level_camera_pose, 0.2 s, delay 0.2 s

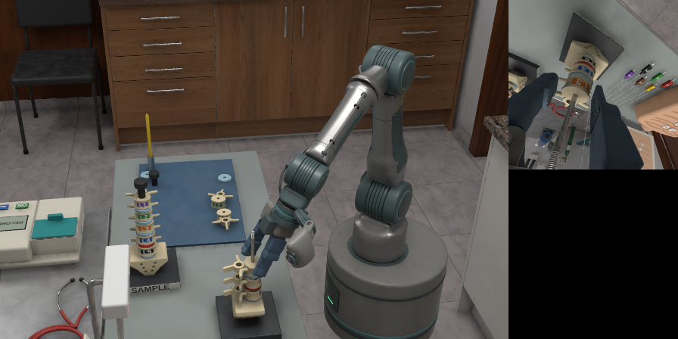R 16 1019 1217, -39 90 -16, 39 0 -92, 57. Base. Camera 2044, 0 53 85, 100 0 0
R504755554461590484539500408057 B500500500

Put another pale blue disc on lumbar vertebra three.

R510749558460590484537500407057
